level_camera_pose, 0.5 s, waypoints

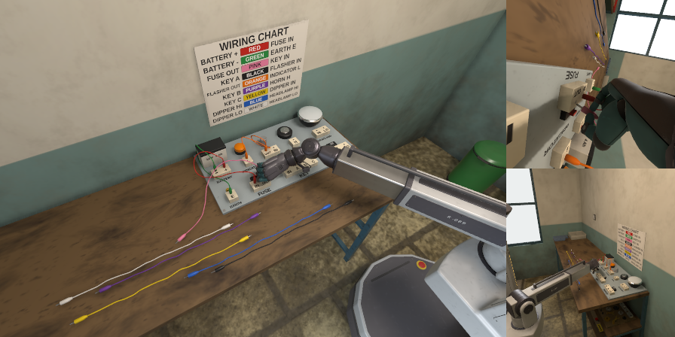R -5 775 641, -71 53 46, -54 0 -84, 0, tips 18 37 104, 19 56 103, 7 33 70, -8 28 65, -17 31 57. Base. Camera 841, -2 76 65, 100 3 0
R499694410429553546446500416000t500500500i500500500m500500500r500500500l500500500 B500500500

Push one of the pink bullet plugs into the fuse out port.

Rt502510495i503490494r500500498l501500502
